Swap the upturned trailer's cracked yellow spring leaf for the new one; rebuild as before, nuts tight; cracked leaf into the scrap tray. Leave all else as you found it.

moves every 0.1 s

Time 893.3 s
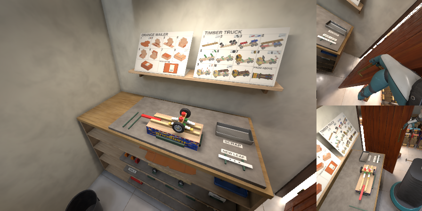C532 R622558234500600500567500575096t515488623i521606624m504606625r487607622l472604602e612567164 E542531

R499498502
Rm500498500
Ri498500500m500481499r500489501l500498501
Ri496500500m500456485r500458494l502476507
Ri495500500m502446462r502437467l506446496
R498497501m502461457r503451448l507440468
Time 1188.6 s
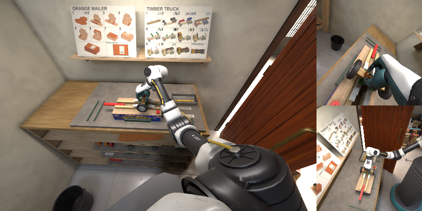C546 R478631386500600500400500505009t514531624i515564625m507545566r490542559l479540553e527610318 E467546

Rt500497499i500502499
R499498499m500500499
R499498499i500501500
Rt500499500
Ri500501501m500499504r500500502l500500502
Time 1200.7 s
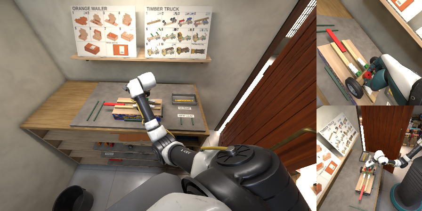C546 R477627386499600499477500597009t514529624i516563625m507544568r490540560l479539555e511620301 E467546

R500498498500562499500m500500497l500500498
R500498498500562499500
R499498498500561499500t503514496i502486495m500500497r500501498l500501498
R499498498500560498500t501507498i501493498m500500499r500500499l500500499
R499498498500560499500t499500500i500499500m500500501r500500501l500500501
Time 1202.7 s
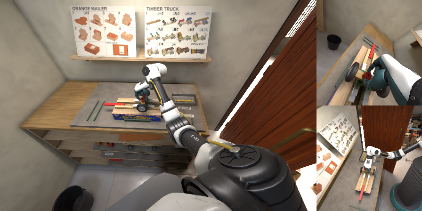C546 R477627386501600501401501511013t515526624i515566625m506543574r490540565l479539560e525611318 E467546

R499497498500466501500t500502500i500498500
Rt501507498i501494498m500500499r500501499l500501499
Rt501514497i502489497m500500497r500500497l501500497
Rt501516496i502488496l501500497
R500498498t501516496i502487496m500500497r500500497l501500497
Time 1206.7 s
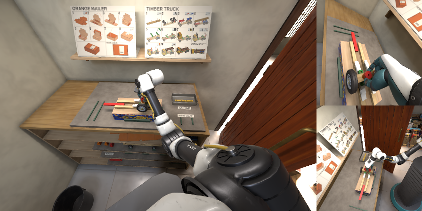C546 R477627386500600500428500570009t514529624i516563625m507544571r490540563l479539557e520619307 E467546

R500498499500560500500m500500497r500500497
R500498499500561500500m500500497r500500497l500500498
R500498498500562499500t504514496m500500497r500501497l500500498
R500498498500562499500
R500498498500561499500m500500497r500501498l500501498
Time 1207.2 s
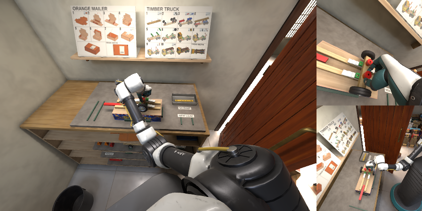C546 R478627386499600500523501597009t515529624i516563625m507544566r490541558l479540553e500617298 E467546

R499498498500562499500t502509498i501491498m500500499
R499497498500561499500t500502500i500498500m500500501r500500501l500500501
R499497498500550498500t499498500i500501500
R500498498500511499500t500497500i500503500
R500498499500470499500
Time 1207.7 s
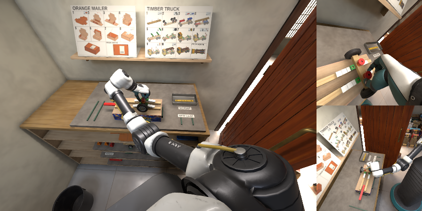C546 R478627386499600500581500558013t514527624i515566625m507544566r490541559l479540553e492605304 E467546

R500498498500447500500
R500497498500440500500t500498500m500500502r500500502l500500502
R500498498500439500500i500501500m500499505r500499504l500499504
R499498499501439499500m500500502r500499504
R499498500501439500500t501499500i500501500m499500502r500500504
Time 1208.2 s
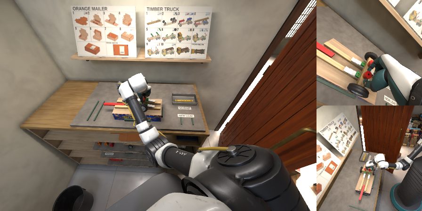C546 R477627386500600500504500600016t514525624i515568625m507543570r490540563l478539557e503618298 E467546

R499498499501439500500m499500502r500500502l501500502
R499498498500440500500m500499504r500500502
R500498498500441500500l500500502
R500498498500440500500m500500502l500500501
R500498498499440500500t500504500i500496500m500501501
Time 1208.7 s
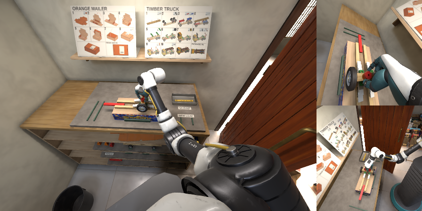C546 R477627386501600501417500556016t515524624i515569625m507543573r490540566l479539559e522617310 E467546

R499498498499439500500
R499498498499442501500t500504500i500496500
R499497498499459501500t500501500i500499500
R500497498499482501500t500506499i500495499m500500499r500500499l500500499
R500497498t500512497i501490497m500500497r500500497l500500497
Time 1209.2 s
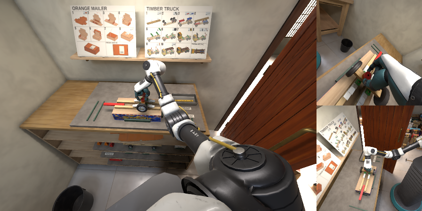C546 R477627385500600500402500482012t516527624i515563625m507543573r490540565l479539559e523605322 E467546

R500498498500500500500t500516496i502487496m500500497l501500497
Rt500512497i502490497m500500497r500500497
R500498499500511500500t500513497i502488497m500500497r500500497l501501498
R500498499500532500500m500500497l501500498
R500498499500551499500t501514496m500500497r500500497l500500498
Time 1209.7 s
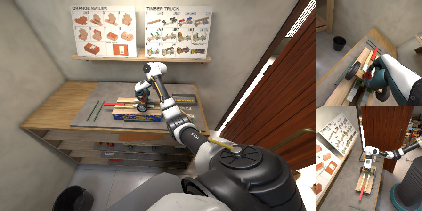C546 R477627385500600500400500508010t514528624i516562625m507544568r491540560l479539555e525608319 E467546

R500498499500559500500t501508498i500494498m500500497l500500498
R500498499500561500500t503510497i501492497m500500497r499501497l500500498
R500498499500560500500t503511497i501490497m500500497l500501498
R500498499500559500500t503513497i501487496m500501498
R500498499500559499500t503515496i502485495m500501498r500501499l500501499
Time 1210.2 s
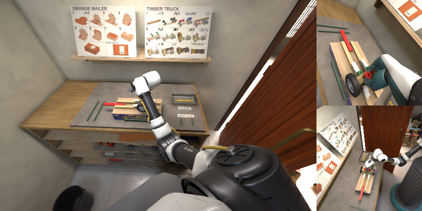C546 R477627386499600499447500585010t515529624i515563625m507544564r490541557l479540552e516620304 E467546

R500498498500560499500l500501499
R500498498500561498500r500502499
R500498498500561498500t503514496l500501499
R500498498500561499500
R500498498500561499500t502509498i501491498
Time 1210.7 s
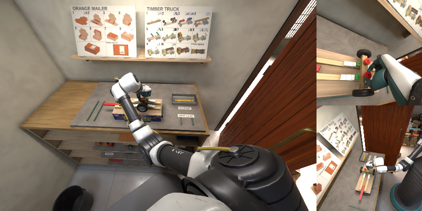C546 R478627386499600500553500585010t516529624i516563625m507545563r490543556l478542551e497614298 E467546

R500498498500560499500t500501500i500498500r500499500
R500498497500546499500t500498500i500502500l500499501
R500498498500506500500t500496500i500503500
R500498498499467500500
R500498498500445500500
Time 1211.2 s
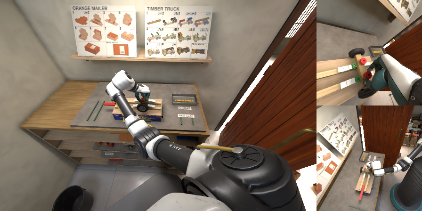C546 R478627385500600499568501574016t515525624i515567625m507545563r490542556l478541551e493608302 E467546

R500498498501440500500i500501500m500499503r500499502l501500501
R500498499501439500500
R499498500500439500500m500499504r500500503l501499502
R499498500500439500500i500501500m500500505r500500504l501498503
R499499499501439500500m499500506r500499503l500499505
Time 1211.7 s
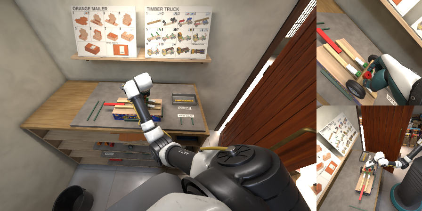C546 R477627386500600500472500596016t515525624i515568625m507543569r490541561l479539555e507620299 E467546

R499498498501440500500i500501500m500500502r500498503
R499498498500440500500m500500502r500499503l500500503
R499498498499440500500m500500502
R500498498499440500500t500505500i500495500m500500504r500501503l501500502
R500498498499440501500
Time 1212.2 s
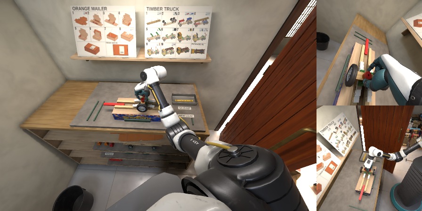C546 R477627386501600501406501535015t515526624i515568626m507543573r490539564l479539559e524614314 E467546

R500497498499447501500i500495500
R499497498499485501500i500498499
R499498499500528500500t500508498i501494498m500500498r500500498l500500498
R500499498500554500500t500514496i502488496m500500497r500500497
R500498498500560501500t502515495i502488496m500500497l501500497
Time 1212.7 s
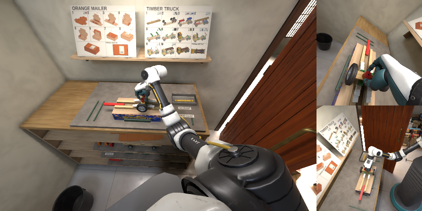C546 R477627386500600500408500540009t514529624i516563625m507543572r490540563l479539558e525614314 E467546

R500498498500561501500t503516496i501486496m500500497r500500497
R499498499500560500500t504515496m500500497r500500497l501500497
R499498499500561500500i502486496m500500497r500500497
R500498499500561499500t504515496m500500497r500500497l500500498
R500498498500562499500m500500497r500500497l500500498
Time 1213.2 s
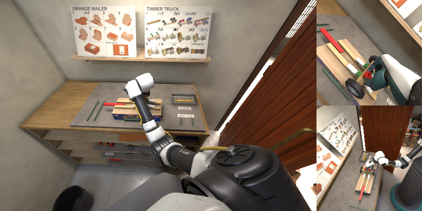C546 R477627386499600500475500597009t514529624i516563625m507544568r491540560l479539554e509620300 E467546

R500498498500562499500
R500498498500562499500t504515496m500500497r499501498l500501498
R500498498500562499500t503512497i501489497
R499498498500561499500t501505499i500496499m499500500r500500501l501500500
R499497498500558499500t500499500i500501500m500500502l500499501
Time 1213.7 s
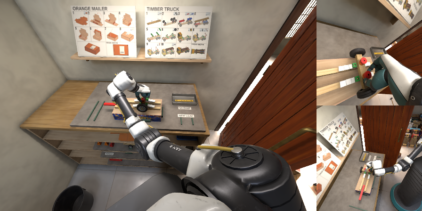C546 R478627386499600500577500563010t514529624i515564625m506544565r490540558l479540552e494609302 E467546

R500497498500524499500t500497500i500503500
R500498499500480499500t500496500i500503500
R500499498500451500500
R500497497500441500500i500502500m500500503r500500502l501500502
R500497498500439500500t501499500m500500505r500500503l501500504
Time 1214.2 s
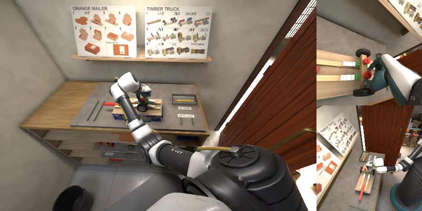C546 R478627386499600500540501592015t514525624i516568625m507543568r491540560l479539554e496613299 E467546

R500498499501439499500i500501500m499500505r500499503
R499499500501439500500m499500504r500500502l500500503
R499499500501439500500r500500502
R499498499500440500500m500500502r500500502l500500502
R499498498500440500500i499500500l500500502
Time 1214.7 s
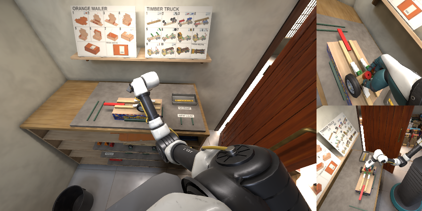C546 R477627386500600500450500587016t515525624i516569625m506543573r491539563l479539558e514620303 E467546

R499498497500441500500r499500502
R499498498499440500500t500501500i499499500r499501502
R500497498499440500500t500505500i500495500
R500497498499439501500
R500497498499453501500t500504500i500495500
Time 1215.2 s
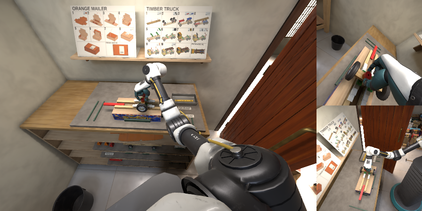C546 R477627385500600501400500494012t516527625i515565626m506543574r490540566l479539560e525609319 E467546

R500497498499475501500t500503499i500497499
Rt500508498i501493498m500500498r500501498l500500498
R500498498t500515496i502488496m500500497r500500497l501500497
Rt500515496i502487496m500500497r500500497
R500498499500506500500t500516495i502486495m500500497r500500497l501501497
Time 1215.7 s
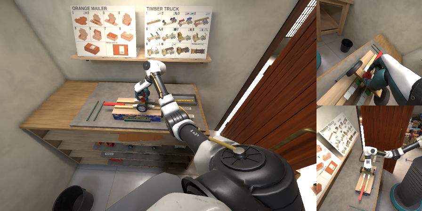C546 R477627385500600500402500482010t516528624i515563625m506543571r490540563l479539557e523605322 E467546

R499498499500526500500t500511497i501490497m500500497r500500497
R500498499500546499500t500507499i501495499m500500497r500500497l500500498
R500498498500557500500m500500497r500501497l500500498
R500498499500561500500t502508498i501494498m500500497l500500498
R500499499500560500500t503509498i501491498m500500497r500501498l500501498
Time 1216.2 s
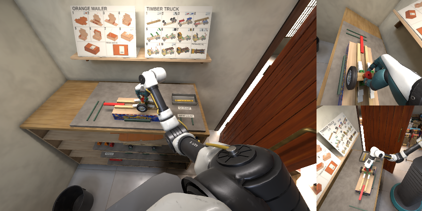C546 R477627386500600500420500560010t514529624i516564625m506543566r490541558l479540553e524617311 E467546

R500499499500559500500t503511497i501489497r500501498l500501498
R500498499500559499500t503513496i502487496m500501498
R500499499500560499500t503514496i502486495r500501499l500501499
R500498498500561499500t503515496i502485495m500501499
R500498498500561499500r499501499
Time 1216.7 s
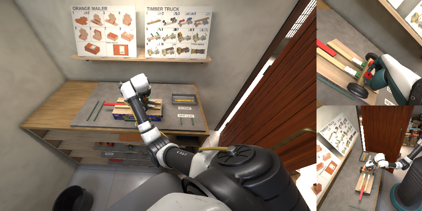C546 R477627386498600500498500600009t515529624i515563625m506545563r490542557l478542551e505619298 E467546

R500498498500561498500
R500498498499561498500t502511497i502489497
R500498498499560499500t501504499i501496499r501500500
R500498497500554499500t500499500i500501500
R500498497501518499500t500497500i500503500
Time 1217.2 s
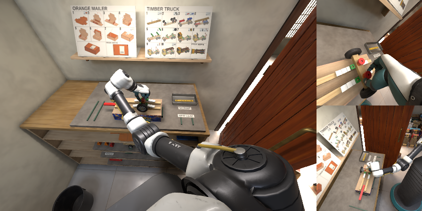C546 R478627386500600500587500550012t515528624i516565625m507545563r491543556l478542551e492605305 E467546

R500498498500477500500t500496500i500503500
R500498498500449501500
R500498499500441500500
R500498499501439500500
R499499500501439500500m500499503r500499502l500499501
